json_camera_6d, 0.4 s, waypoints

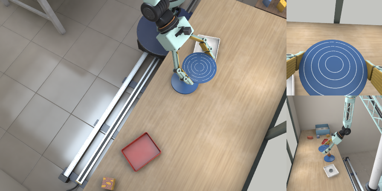R 253 -116 1068, 61 66 43, -64 73 -22, 147. Camera 1139, -8 -35 -93
{"arm": {"position": [0.253, -0.116, 1.068], "rotation": [0.462, 0.139, -0.876, -0.642, 0.735, -0.221], "gripper": 0.147}}

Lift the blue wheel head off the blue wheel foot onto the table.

{"arm": {"position": [0.375, -0.075, 1.117], "rotation": [0.403, 0.189, -0.896, -0.731, 0.655, -0.191], "gripper": 0.138}}
